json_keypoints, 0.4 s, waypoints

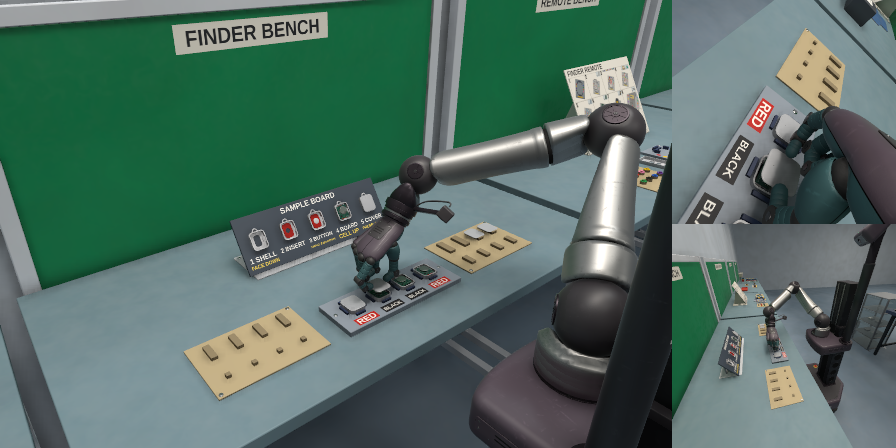R 437 98 33, 1 0 -100, -1 100 0, 17, tips 17 24 106, 17 69 108, 6 45 64, -10 42 57, -22 41 52. Base. Camera -222 682 625, 72 -53 -46, -60 -80 -1
{"arm": {"points": [436.5, 98.2, 153.4, 437.5, 79.1, 33.5, 437.0, 116.4, 33.3], "thumb": [16.8, 24.4, 106.5], "index": [17.3, 68.5, 107.7], "middle": [6.4, 44.9, 64.0], "ring": [-9.7, 41.8, 57.4], "little": [-21.6, 41.2, 51.8]}, "base": [0.0, 0.0, 0.000]}

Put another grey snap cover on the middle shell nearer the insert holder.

{"arm": {"points": [439.3, 97.0, 140.2, 439.0, 86.0, 20.2, 438.9, 108.3, 20.2], "thumb": [16.7, 25.6, 105.2], "index": [17.4, 64.1, 106.8], "middle": [6.4, 45.0, 64.0], "ring": [-9.8, 41.9, 57.3], "little": [-20.8, 40.4, 52.3]}, "base": [0.0, 0.2, 0.000]}
